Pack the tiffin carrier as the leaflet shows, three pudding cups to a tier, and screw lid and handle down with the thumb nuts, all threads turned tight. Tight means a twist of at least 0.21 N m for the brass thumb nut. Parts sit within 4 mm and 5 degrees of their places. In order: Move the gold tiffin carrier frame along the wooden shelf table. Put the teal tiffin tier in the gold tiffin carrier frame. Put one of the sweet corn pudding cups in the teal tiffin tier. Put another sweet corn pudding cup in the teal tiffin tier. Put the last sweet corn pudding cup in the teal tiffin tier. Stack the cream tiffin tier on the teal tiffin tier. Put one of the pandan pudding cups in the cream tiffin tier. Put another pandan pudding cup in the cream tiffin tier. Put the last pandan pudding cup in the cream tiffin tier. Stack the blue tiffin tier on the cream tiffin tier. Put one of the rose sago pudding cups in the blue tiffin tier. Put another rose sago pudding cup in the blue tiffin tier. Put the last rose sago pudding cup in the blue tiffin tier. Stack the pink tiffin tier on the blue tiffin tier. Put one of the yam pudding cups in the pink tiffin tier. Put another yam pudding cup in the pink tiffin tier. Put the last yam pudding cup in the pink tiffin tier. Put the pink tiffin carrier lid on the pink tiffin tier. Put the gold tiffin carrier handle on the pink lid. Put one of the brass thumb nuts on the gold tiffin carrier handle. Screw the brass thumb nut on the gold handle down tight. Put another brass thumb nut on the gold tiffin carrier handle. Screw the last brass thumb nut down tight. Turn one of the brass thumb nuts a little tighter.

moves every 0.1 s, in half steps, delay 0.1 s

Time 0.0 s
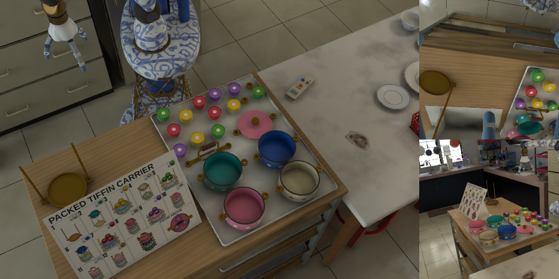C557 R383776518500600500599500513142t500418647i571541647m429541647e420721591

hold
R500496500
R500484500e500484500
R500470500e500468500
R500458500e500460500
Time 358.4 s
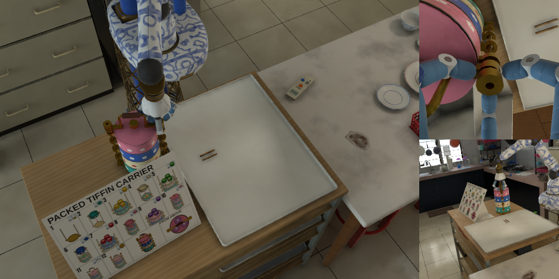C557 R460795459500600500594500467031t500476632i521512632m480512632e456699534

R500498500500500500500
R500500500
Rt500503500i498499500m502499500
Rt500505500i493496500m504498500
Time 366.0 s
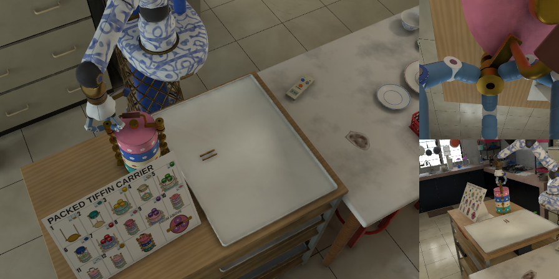C557 R418795456500600500494500400021t500481630i518507631m486510630e449704526

R498500499500580500500t500507496i486497492m509492493
R500500500500580500500t500508495i484497490m510490491
R500500500500582500500t500510494i481497489m512489490
R498500499500582500500t500511493i480496487m513488488
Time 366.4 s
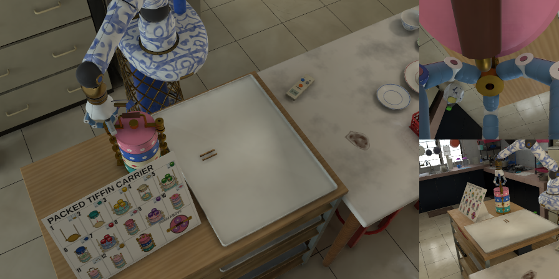C557 R418796456500600500444500417021t500482630i519506631m486510630e451705525

R498498499500576500500
R498498499500546500500i480497487
Rm513487489
hold
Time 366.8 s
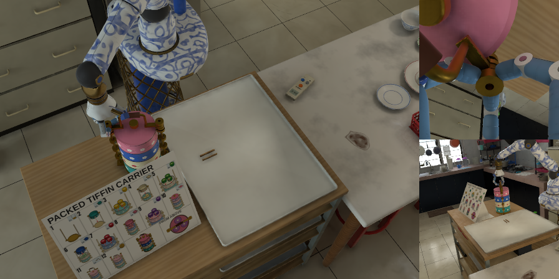C557 R418796456500600500414500448020t500482630i518505630m486510630e454706524

Ri479498488
Rt500508495i485496491m510491492
Rt500503499i494499498m504496498
Rt500499500i500500501m500500501
Rt500499500i500501500m499500500
Rt500499499i501502499m498501499
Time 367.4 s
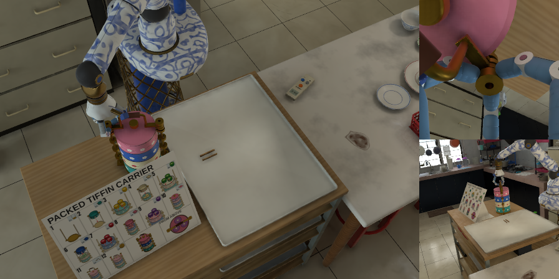C557 R418795456500600500414500448024t500479631i521505631m485511631e454706524

Rt500499499i501502499m498501499
Rt500499499
Ri500502499
R500500500500494500500i500501500
R500498500500456500500
R500494500500414500500
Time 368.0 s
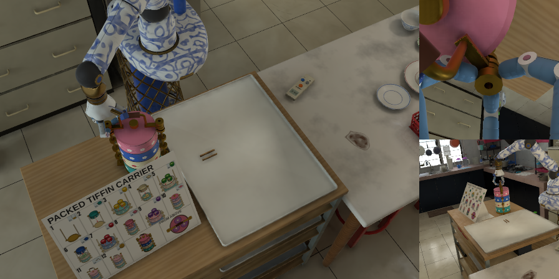C557 R418795456500600500418500443027t500478630i521507631m484512630e453705524

R499494502500396500500
R500498500500394500500
R500500500500394500500m499500500
R500502500500402500500i499500500
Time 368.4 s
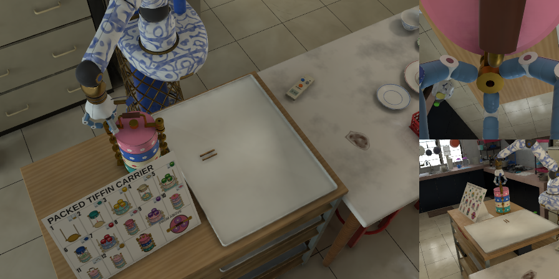C557 R418795456500600500481500402027t500478630i522508631m484512630e448704526

R500502500500438500500t500499501i499501500m498500501
Rt500499502i499502501
Rm498500502
Rm499500501
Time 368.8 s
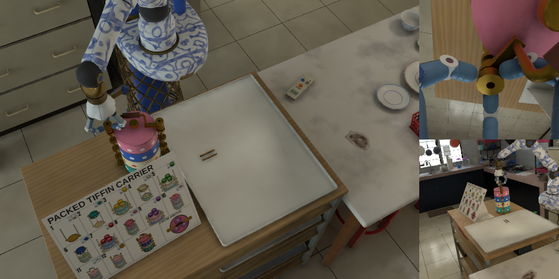C557 R418795456500600500519500402028t500478631i521509631m482512631e447703527

Rt500502501i498501501m500498501
R500500500500500500500t500505501i496500501m503497501
Ri495499501
Rt500504500i498500500m504497500
Rt500499499m501499499
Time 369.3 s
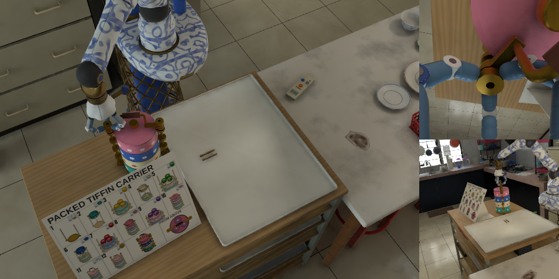C557 R418795456500600500519500402023t500481633i518510633m483510633e447703527

Rt500505496i491495494m508495494
Rt500511493i484491488m515491489
Rm514492490
Ri485492490
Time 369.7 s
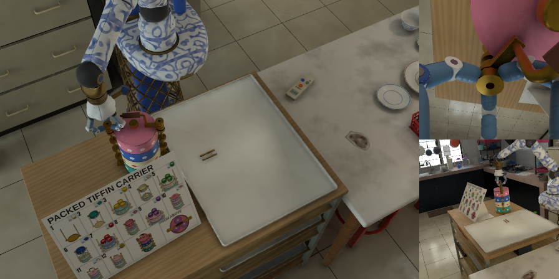C557 R418795456500600500519500402020t500482632i517509632m485508631e447703527

hold
R500498500500504500500
R500498500500522500500t500509494e511502497
R500500500500542500500
R500500500500550500500t500510494i484492489m513492490
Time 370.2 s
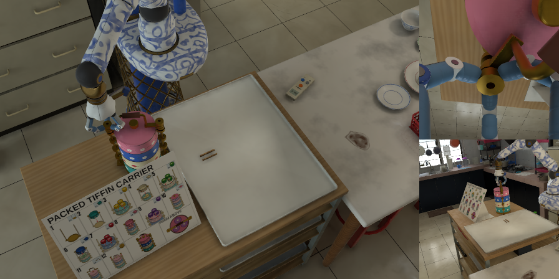C557 R418795456500600500503500400020t500482632i519508632m486510631e449704526

R500500500500552500500t500511493i481492487m514490489
R500500500500552500500t500513491i478493485m514488487
R500500500500552500500t500514491i477494485m514486487
R500500500500552500500i477497485m514484486
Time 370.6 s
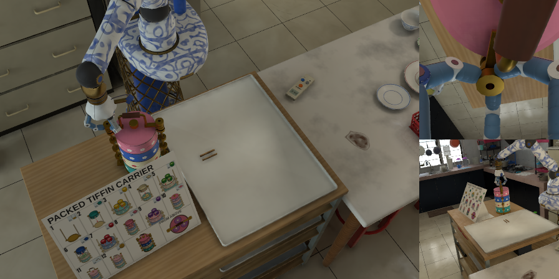C557 R418796456500600500464500407020t500483631i519503631m489513631e451704525

R500498500500552500500t500513492i476499486m513483487
R498498499500554500500
R498498499500554500500i476500486m512481487
R498498499500552500500
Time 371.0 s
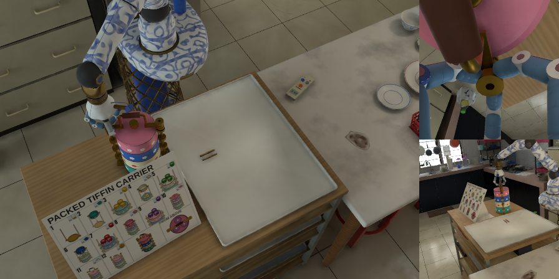C557 R418796456500600500431500428020t500483631i519502631m489513631e453705525

R498498499500548500500i476501486m512480486
R498498499500532500500
Ri475503486m511479486
hold
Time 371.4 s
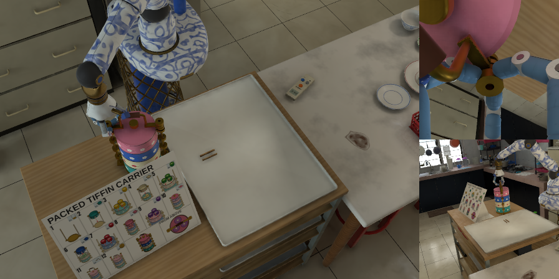C557 R419796456500600500416500445020t500483631i518502631m488513631e454706524

Rm511478485
Rt500510494i480500489m511484489
Rt500504498i493500497m504494497
Rt500499500i501500500m501500500
Rt500499500m499500500
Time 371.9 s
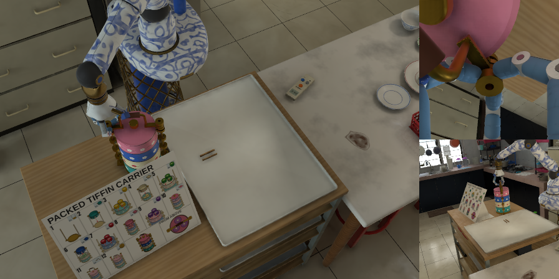C557 R418795456500600500416500445021t500482632i519502631m488513631e454706524

R498500499t500499500i501502500m498500500
Rt500498499m497501499
Rt500495500i503505500m493502500
Rt500492500i504509500m491501501
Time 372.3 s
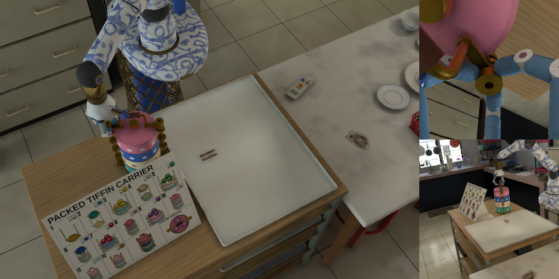C557 R418795456500600500416500446027t500478632i522504632m485515631e454706524

Ri504510500
Rt500497501i501507501m495499501
hold
Ri499501501
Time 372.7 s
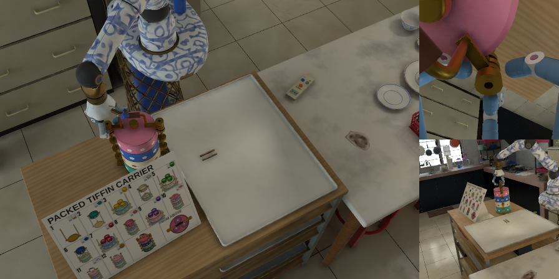C557 R418795456500600500416500446039t500472633i524514633m477514632e454706524

Rt500501500
Ri499500500
R500498500500496500500
R500484500500482500500
R500466500500470500500
R499446502500472500500
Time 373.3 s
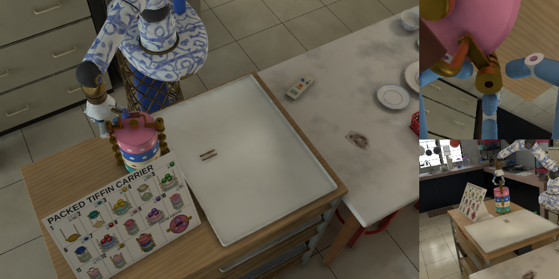C557 R418793456500600500421500438038t500473633i524514633m477514632e453704525

R499430502500482500500
R495420509500492500500
R490420520
R477436545
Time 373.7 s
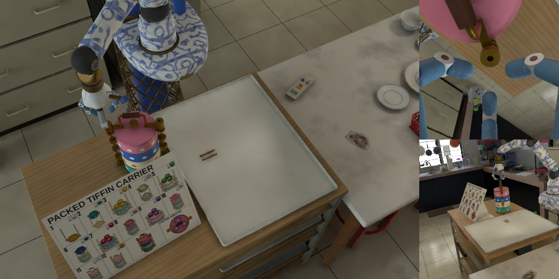C557 R417777457500600500429500429038t500473633i524514633m477514632e452700531

R464456569
R456474581
R458484581
R467490563
